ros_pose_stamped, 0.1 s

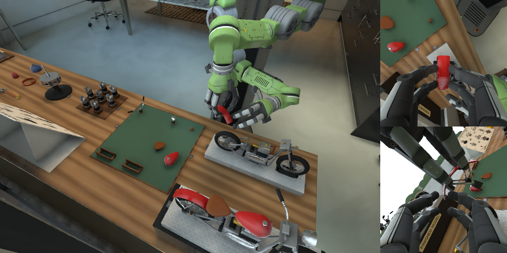R 526 -159 200, 49 -87 -7, -58 -26 -77, 16, tips 18 -16 147, 18 16 146, -18 15 146, -18 -16 147. L 486 -210 225, 6 11 -99, -50 87 6, 19, tips 19 16 146, 18 -18 146, -18 -18 146, -18 18 146. Base. Camera 989 -327 689, -66 1 -75, -1 100 2
right_pose: {position: {x: 0.5264, y: -0.1593, z: 0.2004}, orientation: {x: 0.414, y: -0.604, z: 0.678, w: 0.062}}
right_gripper: {position: 0.0157}
right_thumb: {thumb_x: 0.0181, thumb_y: -0.0157, thumb_z: 0.1468}
right_index: {index_x: 0.0184, index_y: 0.0159, index_z: 0.1462}
right_middle: {middle_x: -0.0184, middle_y: 0.0155, middle_z: 0.1461}
right_ring: {ring_x: -0.0184, ring_y: -0.0159, ring_z: 0.1466}
left_pose: {position: {x: 0.4862, y: -0.2097, z: 0.2247}, orientation: {x: -0.256, y: 0.965, z: 0.044, w: 0.041}}
left_gripper: {position: 0.0188}
left_thumb: {thumb_x: 0.0186, thumb_y: 0.0163, thumb_z: 0.1461}
left_index: {index_x: 0.0184, index_y: -0.0185, index_z: 0.1463}
left_middle: {middle_x: -0.0184, middle_y: -0.0182, middle_z: 0.1464}
left_ring: {ring_x: -0.0184, ring_y: 0.0176, ring_z: 0.1460}
base: {forward: 0.0000, left: 0.0000, turn_left: 0.000}

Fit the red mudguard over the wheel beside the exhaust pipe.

right_pose: {position: {x: 0.5143, y: -0.1358, z: 0.2026}, orientation: {x: 0.413, y: -0.604, z: 0.678, w: 0.062}}
right_gripper: {position: 0.0155}
right_index: {index_x: 0.0184, index_y: 0.0158, index_z: 0.1463}
right_middle: {middle_x: -0.0184, middle_y: 0.0156, middle_z: 0.1461}
right_ring: {ring_x: -0.0184, ring_y: -0.0159, ring_z: 0.1469}
left_pose: {position: {x: 0.4860, y: -0.2095, z: 0.2250}, orientation: {x: -0.256, y: 0.965, z: 0.044, w: 0.041}}
left_gripper: {position: 0.0039}
left_thumb: {thumb_x: 0.0186, thumb_y: 0.0003, thumb_z: 0.1391}
left_index: {index_x: 0.0184, index_y: 0.0064, index_z: 0.1353}
left_middle: {middle_x: -0.0184, middle_y: 0.0066, middle_z: 0.1353}
left_ring: {ring_x: -0.0184, ring_y: -0.0054, ring_z: 0.1359}
base: {forward: -0.0001, left: 0.0000, turn_left: 0.000}
